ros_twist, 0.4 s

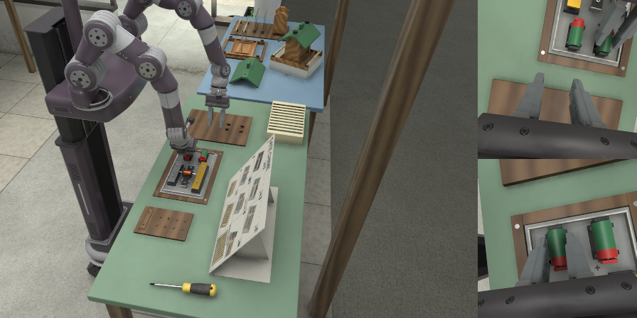R 336 -30 37, 1 54 -84, 100 -1 0, 26. L 427 78 113, 1 -43 -91, -100 -1 0, 38. Base. Camera 701 -1195 1074, -10 74 -66, 98 17 5

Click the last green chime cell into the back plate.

right_twist: {linear: {x: -0.002, y: 0.000, z: 0.011}, angular: {x: 0.00, y: 0.01, z: 0.00}}
right_gripper: {position: 0.038}
left_twist: {linear: {x: 0.009, y: -0.001, z: 0.008}, angular: {x: 0.00, y: 0.00, z: 0.02}}
left_gripper: {position: 0.034}
cmd_vel: {linear: {x: 0.000, y: 0.000}, angular: {z: 0.000}}
